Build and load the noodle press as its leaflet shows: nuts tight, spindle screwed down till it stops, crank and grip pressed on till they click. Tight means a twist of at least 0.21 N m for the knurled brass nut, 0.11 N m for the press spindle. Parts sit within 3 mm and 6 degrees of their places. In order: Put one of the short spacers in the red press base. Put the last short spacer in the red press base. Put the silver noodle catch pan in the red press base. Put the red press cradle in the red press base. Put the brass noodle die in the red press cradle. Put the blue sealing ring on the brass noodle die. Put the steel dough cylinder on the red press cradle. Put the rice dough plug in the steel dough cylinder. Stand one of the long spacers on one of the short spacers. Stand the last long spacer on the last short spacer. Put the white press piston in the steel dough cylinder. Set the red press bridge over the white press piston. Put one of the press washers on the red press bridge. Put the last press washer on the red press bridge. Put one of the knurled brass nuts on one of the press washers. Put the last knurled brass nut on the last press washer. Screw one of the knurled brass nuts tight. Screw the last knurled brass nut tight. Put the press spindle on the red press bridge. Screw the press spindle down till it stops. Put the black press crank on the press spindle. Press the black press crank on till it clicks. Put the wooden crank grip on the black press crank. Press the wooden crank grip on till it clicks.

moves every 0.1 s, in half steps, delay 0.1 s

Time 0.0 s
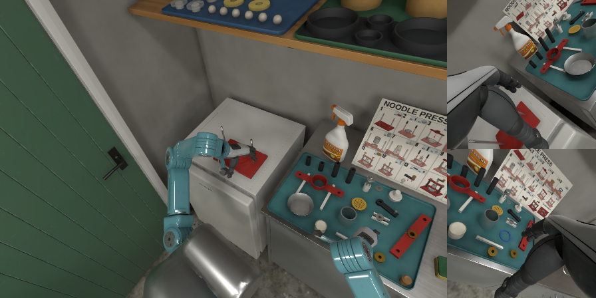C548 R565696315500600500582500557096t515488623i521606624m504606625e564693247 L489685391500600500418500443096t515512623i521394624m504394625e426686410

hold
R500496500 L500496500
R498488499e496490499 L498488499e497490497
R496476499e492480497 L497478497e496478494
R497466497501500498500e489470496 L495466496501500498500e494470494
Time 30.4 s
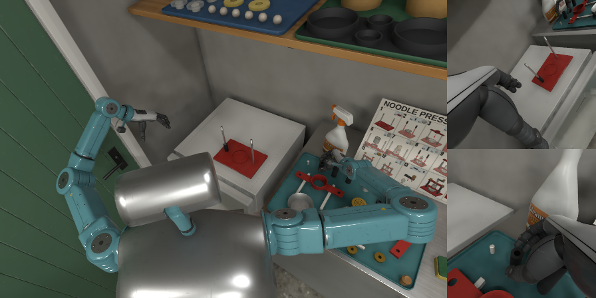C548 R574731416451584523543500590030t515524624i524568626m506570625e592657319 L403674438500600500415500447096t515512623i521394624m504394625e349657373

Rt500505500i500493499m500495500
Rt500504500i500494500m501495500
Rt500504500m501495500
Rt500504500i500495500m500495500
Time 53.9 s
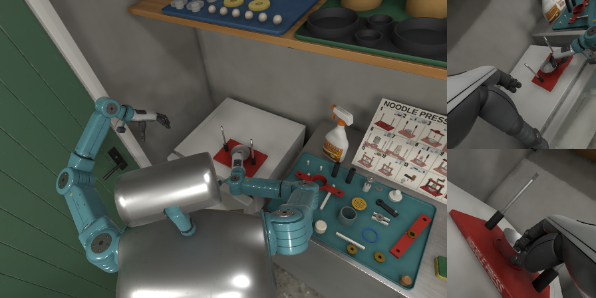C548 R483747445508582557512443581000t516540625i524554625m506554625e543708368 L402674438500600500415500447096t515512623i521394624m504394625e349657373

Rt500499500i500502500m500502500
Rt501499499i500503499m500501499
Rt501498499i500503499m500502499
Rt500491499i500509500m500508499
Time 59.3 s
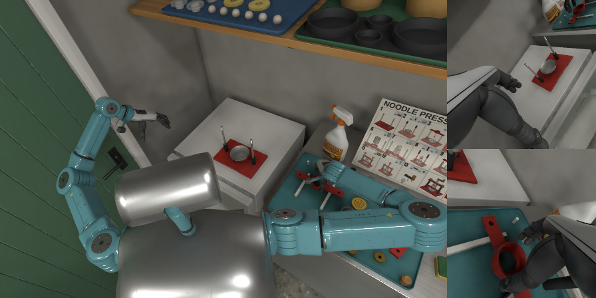C548 R566729396500600500514500599079t515500624i524594625m507594625e591651312 L403674438500600500415500447096t515512623i521394624m504394625e349658373

R500512500
R500506500
hold
hold
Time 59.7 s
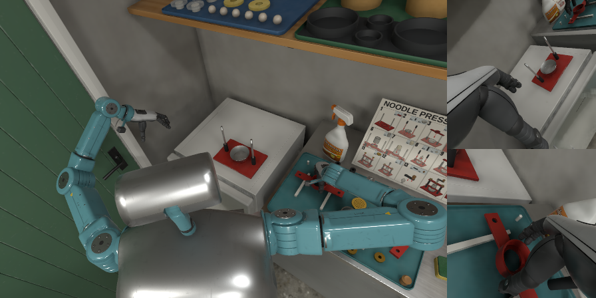C548 R566732396500600500515500599080t515499624i524594625m507594625e591652313 L403674438500600500415500447096t515512623i521394624m504394625e349658373

hold
Rt500505500i500494500m500495500
hold
Rt500505500i500495500m500495500
Rt500505500i500494500m500495500
Rt500505500m500495500
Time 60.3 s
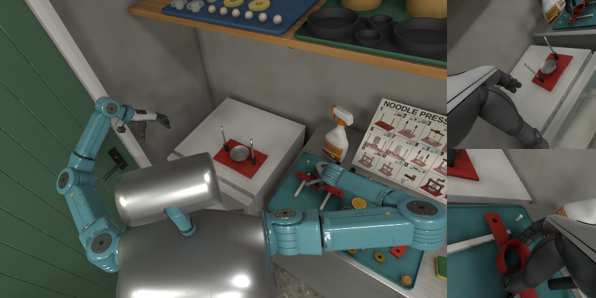C548 R566732396500600500514500599069t515504624i524588625m506589625e591652313 L403674438500600500415500447096t515512623i521394624m504394625e349658373

Rt500505500i500495500m500495500
Rt500505500i500495500m500495500
Rt500505500i500499500m500495500
Rt500501500m500500501
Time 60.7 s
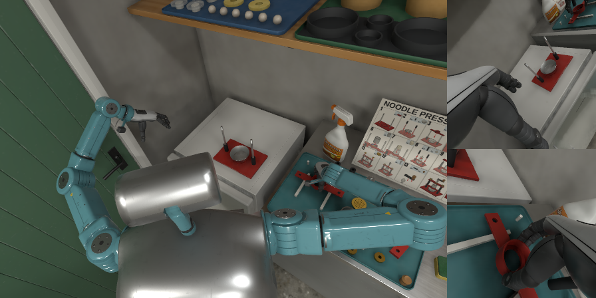C548 R566732396500600500514500599058t515510624i524583625m506583625e591652313 L403674438500600500415500447096t515512623i521394624m504394625e349658373

Rt500508500i499496500m500497500
Rt501516499i499492500m500494499
Rt501521498i499489499m500490498
R500496500
R500490500t501521497i499488499m500490498
R500476500
R500462500
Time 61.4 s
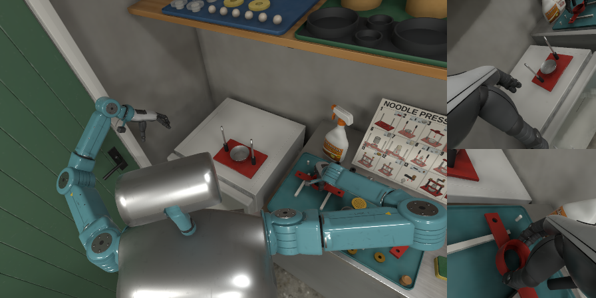C548 R566730396500600499514501599056t515511624i524583625m506582625e591651312 L403674438500600500415500447096t515512623i521394624m504394625e349658373

R499444502
R497426503
R483414513
R461414529
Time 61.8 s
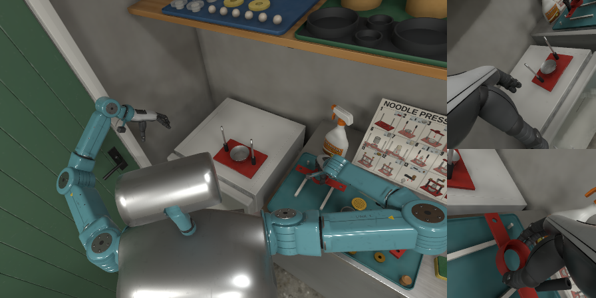C548 R565716397500600500515500599056t515511624i524583625m506582625e590648309 L403674438500600500415500447096t515512623i521394624m504394625e349658373

R438428545
R421450558
R412468565
R409474568e485570626
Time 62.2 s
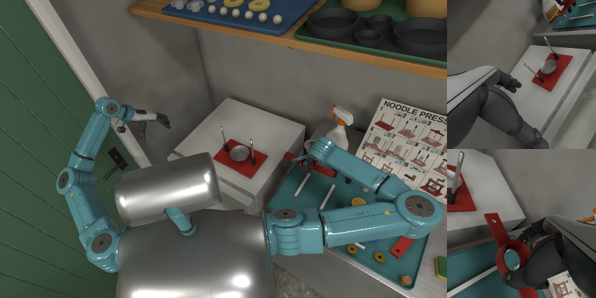C548 R549705408500600499514501599056t515511624i524583625m506583625e591658326 L403674438500600500415500447096t515512623i521394624m504394625e349658373

R407476568
R407476568
R408478566
R410476566
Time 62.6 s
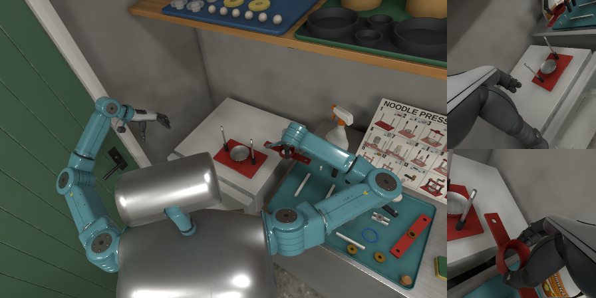C548 R530700422500600499515501599056t515511624i524583625m506582625e582669353 L403674438500600500415500447096t515512623i521394624m504394625e349657373

R408476566
R408476566
R408476566t503520498
R410476565e415486575
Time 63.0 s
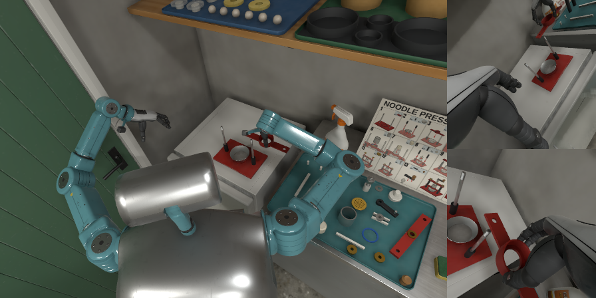C548 R511696436500600499515501599056t515511624i524583625m506582625e565672373 L403674438500600500415500447096t515512623i521394624m504394625e349657373

R410476565
R410474566
R414482561
R422494556
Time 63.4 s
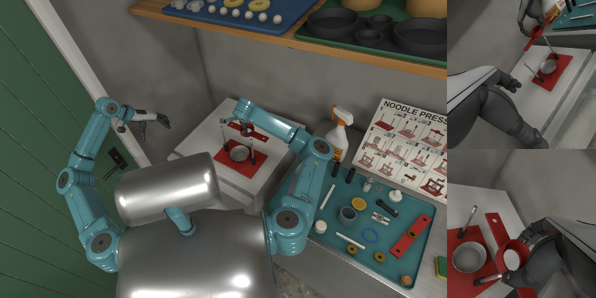C548 R493691450500600499515501599056t516511625i524582625m506582625e546668386 L403674438500600500415500447096t515512623i521394624m504394625e349657373

R441514543t500521497
R466534526
R485540512
R496532505
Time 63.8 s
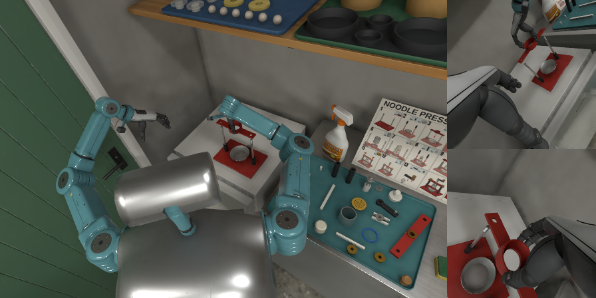C548 R484697456500600499515501599056t515511624i524582625m506582625e536669389 L403674438500600500415500447096t515512623i521394624m504394625e349657373

R499516502
R503506499
hold
hold
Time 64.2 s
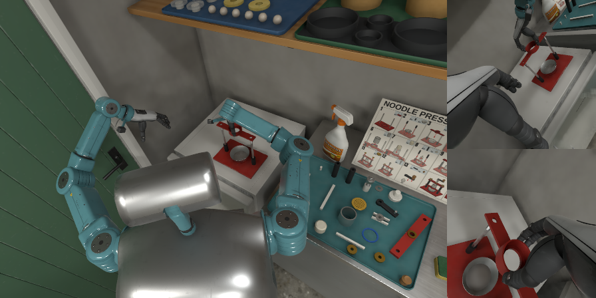C548 R484700456500600500514500599056t515511624i524582625m506582625e537671389 L403674438500600500415500447096t515512623i521394624m504394625e349657373

R500498500
hold
hold
R498500499
hold
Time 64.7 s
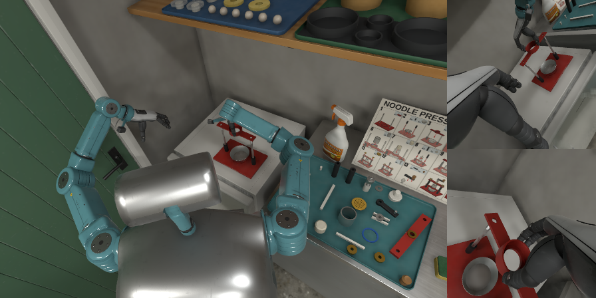C548 R484700456500600500515500599056t515511624i524582625m506582625e537671389 L403674438500600500415500447096t515512623i521394624m504394625e349657373

R498502499
R500504500
R501508498
R501508498
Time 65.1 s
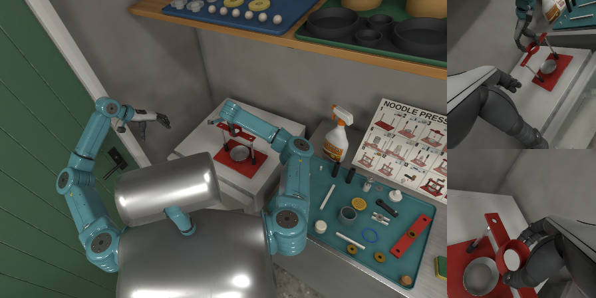C548 R484701456500600500515501599056t515511624i524582625m506582625e537672389 L403674438500600500415500447096t515512623i521394624m504394625e349657373

R500510500
R500508500
R500506500
R500502500
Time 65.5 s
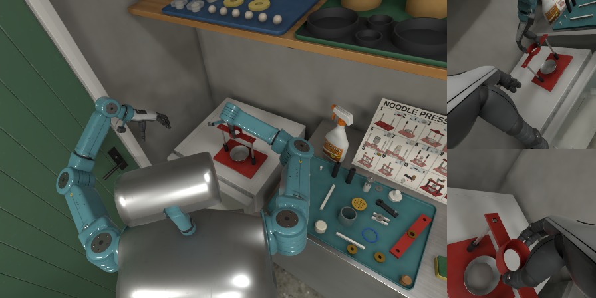C548 R484703456500600500515500599056t515511624i524582625m506582625e537673389 L403674438500600500415500447096t515512623i521394624m504394625e349657373

hold
hold
hold
R500502500
R500508500
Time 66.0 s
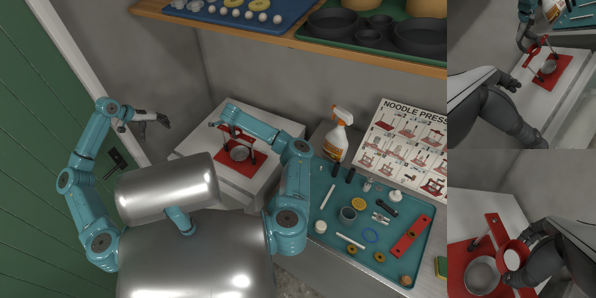C548 R484704456500600500514500599056t515511624i524582625m506582625e537673389 L403674438500600500415500447096t515512623i521394624m504394625e349657373

R501520498e505504498
R501530498e506510496
R500544500e504520495
R498556499e503528492
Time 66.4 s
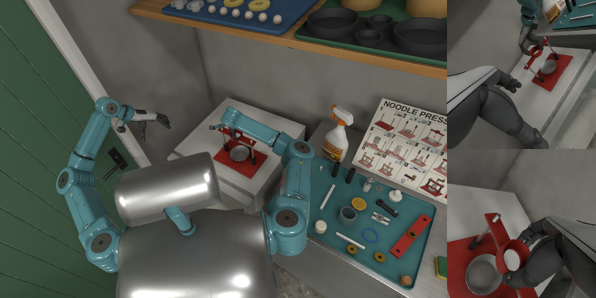C548 R484710456500600499514501599056t515511624i524582625m506582625e538676388 L403674438500600500415500447096t515512623i521394624m504394625e349657373

R500562500e503530491
R500564500e501530490
R500562500e499528491
R498556499e499526491
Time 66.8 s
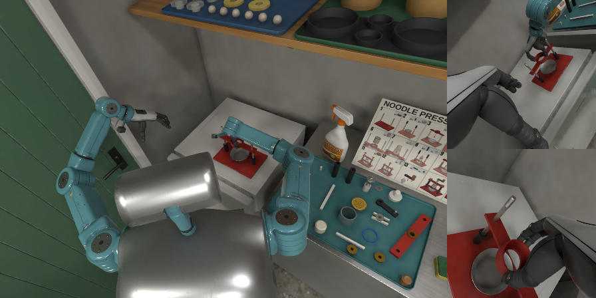C548 R484724456500600499515501599056t515511624i524582625m506582625e537682386 L403674438500600500415500447096t515512623i521394624m504394625e349657373

R500546500e498522493
R500534500e498516495
R500522500e499510496
R501516498e499506497
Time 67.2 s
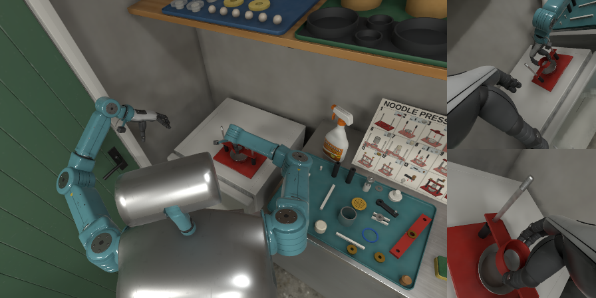C548 R484732457500600500514500599056t515511624i524582625m506582625e537686385 L403674438500600500415500447096t515512623i521394624m504394625e349657373

R501512498e501504498
R500508500
hold
hold
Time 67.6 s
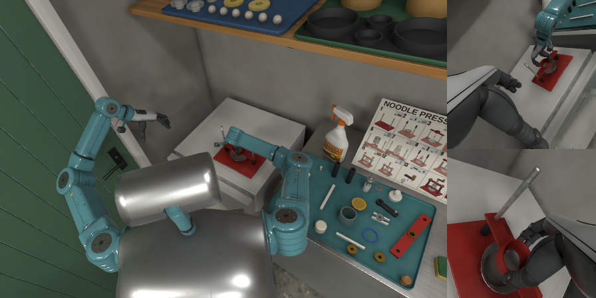C548 R484735457500600499515501599056t515511624i524582625m506582625e537687385 L403674438500600500415500447096t515512623i521394624m504394625e349657373

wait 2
R500498500t501516498i499491499m500492498
Rt500505500i500497500m500497500
Rt500499500i500501500m500501500
R498498499t500499500i500502500m500502500
Rt500499500i500502500m500502500
Rt500498500i500502500m500502500
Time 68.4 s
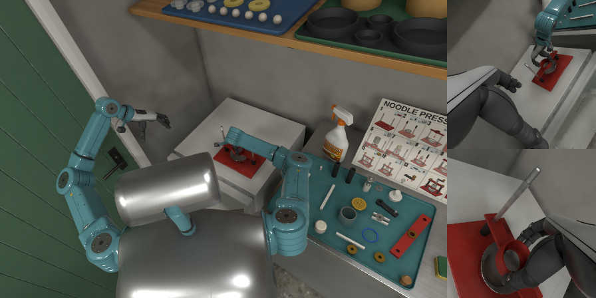C548 R484734457500600500515500599061t515508624i524585625m506585625e537687385 L403674438500600500415500447096t515512623i521394624m504394625e349657373

Rt500495500i500505500m500505500
Rt500494500i500506500m500507500
Rm500505500
hold
hold
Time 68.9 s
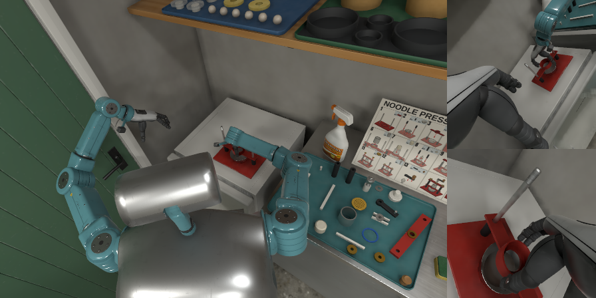C548 R483734456500600500514500599073t515502625i524591625m507591625e537687385 L403674438500600500415500447096t515512623i521394624m504394625e349657373

R500494500
R500484500i499501500
R502466501
R503450499
R511434491500496500500
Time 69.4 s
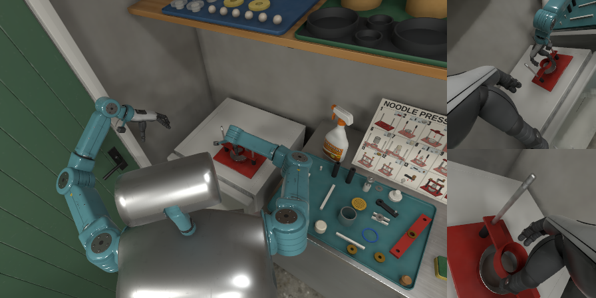C548 R484730456500600500515500599074t515502624i524591625m507591625e537684385 L403674438500600500415500447096t515512623i521394624m504394625e349657373

R523426482500492500500t500501500
R550446464500484500500
R575470447500476500500e599484458
R589490437500472500500
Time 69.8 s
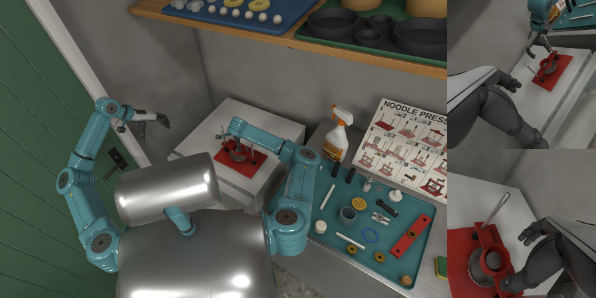C548 R491717451500600500506500600074t515502624i523591625m507591625e551680381 L402674438500600500415500447096t515512623i521394624m504394625e349657373

R592496434498470499500
R592502434498470499500
R591502436498470499500
R592502434497470501500
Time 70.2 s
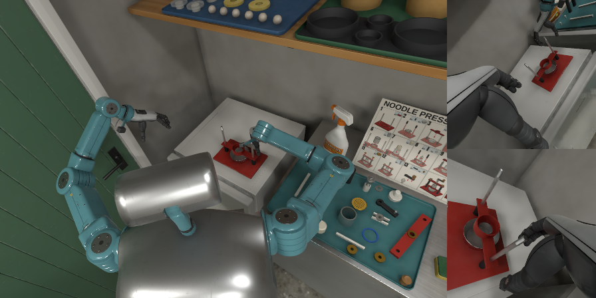C548 R510716438500600501485499599074t515502624i523591625m507591625e572677365 L402674438500600500415500447096t515512623i521394624m504394625e349657373

R592502434497470501500
R592502434500470500500
R591500436500470500500
R593500437498470499500
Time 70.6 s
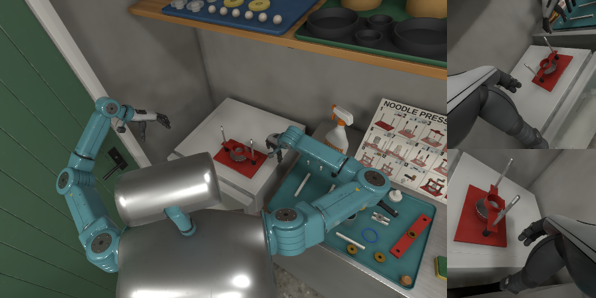C548 R531716422500600501461499592074t515502624i523591625m506591625e586669343 L403674438500600500415500447096t515512623i521394624m504394625e349657373

R591502436497470501500
R591502436499470502500
R591500436500470500500
R593500437500470500500
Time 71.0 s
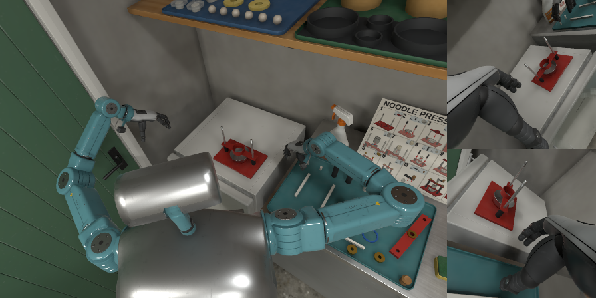C548 R548716411500600501445499583074t515502624i523591625m506591625e591658324 L403674438500600500415500447096t515512623i521394624m504394625e349657373

R591500436498470499500
R591502436498470499500e498478449
R590502435500470500500
R590500435500470500500
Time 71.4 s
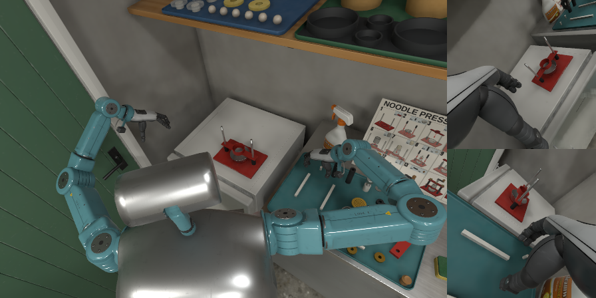C548 R567717397500600501428500570074t515502624i523591625m506591625e591652312 L402674438500600500415500447096t515512623i521394624m504394625e349658373

R590500435498470499500
R591500436498468499500
R589504437498468499500
R581514443500472500500
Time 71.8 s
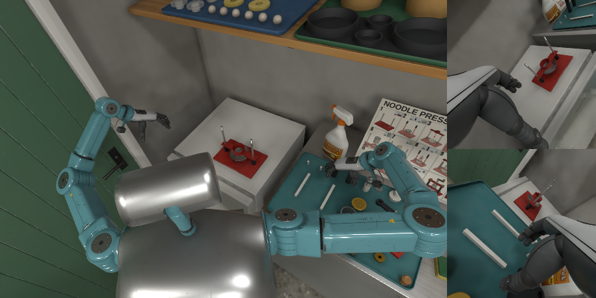C548 R586716384500600501415499553074t515502624i523591625m506591625e591650308 L403674438500600500415500447096t515512623i521394624m504394625e349658373

R569526452498478499500
R546540469499484497500
R522548484499490497500
R508540494
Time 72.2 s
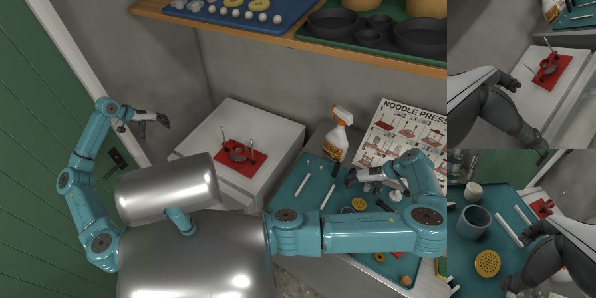C548 R599722375500600501408499540074t515502624i523591625m506591625e591653310 L403674438500600500415500447096t515512623i521394624m504394625e349658373

R503526499
hold
hold
hold
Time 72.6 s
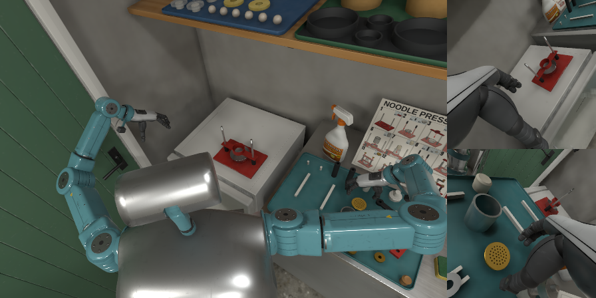C548 R599727375500600501408500539074t515502624i523591625m506591625e591653311 L403674438500600500415500447096t515512623i521394624m504394625e349657373

R498504495t500501500m500499500
R497508490t501508500i500496500m500496499
R493516483t500502500i500499500m500499500
R491522478498500499500t500509500i500495500m500495500
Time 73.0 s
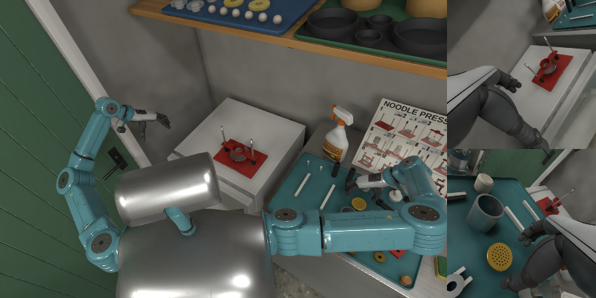C548 R599729373500600501408500539067t515507625i523589625m506589625e591653310 L403674438500600500415500447096t515512623i521394624m504394625e349657373

R490526480t500497500i501500500m500501500
R492530487t500497500m500501500
R496524492i500502500
R499516497
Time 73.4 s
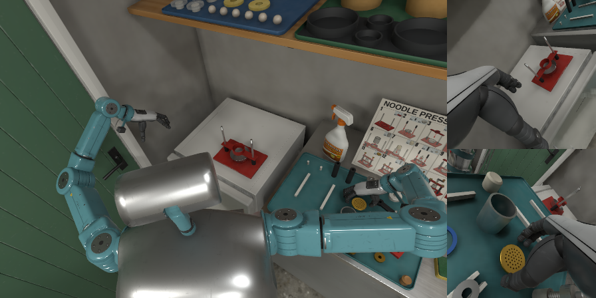C548 R597734369501600500408501539069t515505625i524589625m506589625e591653309 L403674438500600500415500447096t515512623i521394624m504394625e349658373

R500508500
hold
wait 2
Rt500504500i500495500m500495500
hold
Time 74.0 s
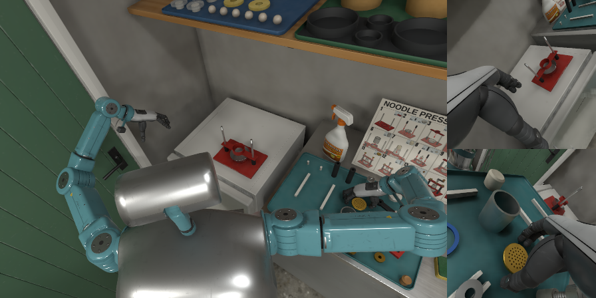C548 R597735369501600500408501539065t515506625i524587625m506587625e591653310 L403674438500600500415500447096t515512623i521394624m504394625e349657373

Rt500504500m500495500
Rt500504500i500495500m500495500
Rt500504500i500495500m500495500
Rt500504500i500495500m500495500
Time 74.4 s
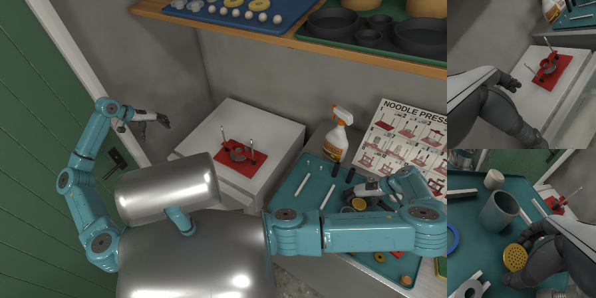C548 R597735369501600500408501539056t515510625i524582625m506581625e591653310 L403674438500600500415500447096t515512623i521394624m504394625e349657373

Rt500504500i500495500m500495500
Rt500504500i500495500m500495500
Rt500499500i500495500m500499500
Rt500501500i500499500
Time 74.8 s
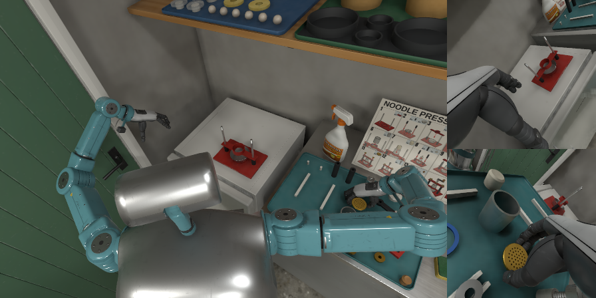C548 R597735369501600500408501539050t515512625i524577626m506577625e591653310 L403674438500600500415500447096t515512623i521394624m504394625e349657373

Rt500506499i500499499m500498499
Rt501511499i500497499m500496499
R500496500t501512499m500495499
R500490500i499494500m500494499
R497478501m500493499
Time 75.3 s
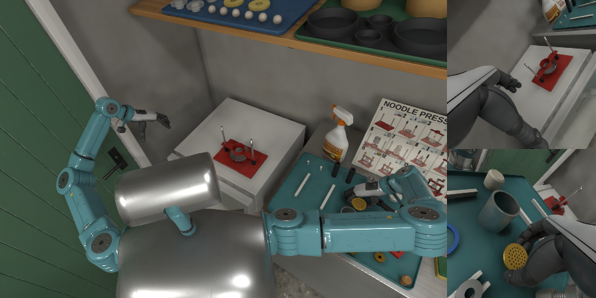C548 R597735369501600500408501539048t515514624i524577625m506577625e591653309 L403674438500600500415500447096t515512623i521394624m504394625e349657373

R494466504500502500500
R480458514500504500500t500511499m500494499
R460460531499508502500
R440464547499512502500
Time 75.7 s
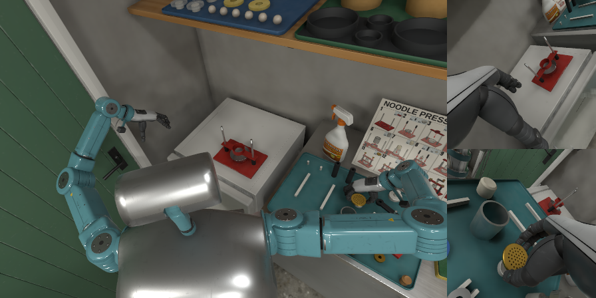C548 R593727373500600500409500542048t515514624i524576626m506577625e591651307 L403674438500600500415500447096t515512623i521394624m504394625e349657373

R425466559500516500500
R415468564500516500500
R412468567500518500500
R412470567500518500500
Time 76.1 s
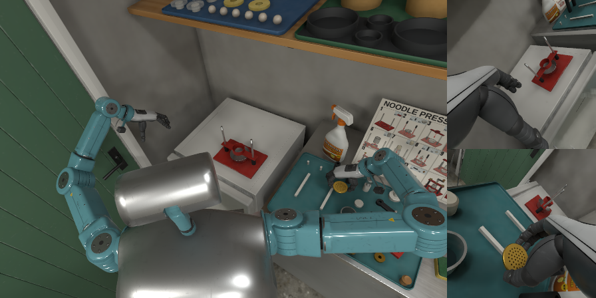C548 R576720386501600499415501552048t515514624i524576626m506577625e591650310 L403674438500600500415500447096t515512623i521394624m504394625e349657373

R412468567502518501500
R411468569501518503500
R412468567501518503500
R412470567499518502500
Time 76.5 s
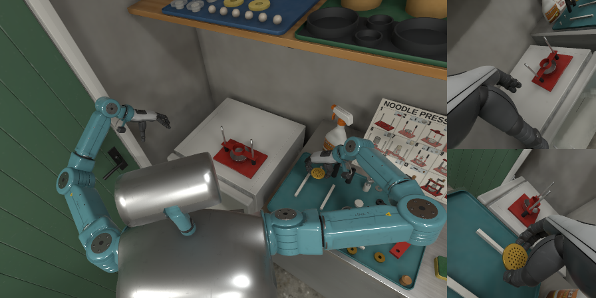C548 R558714400500600499422501563048t515514624i524576626m506577625e592654319 L403674438500600500415500447096t515512623i521394624m504394625e349657373

R412468567500518500500
R412468567500518500500
R412468567502518501500
R412468567502518501500e472538594
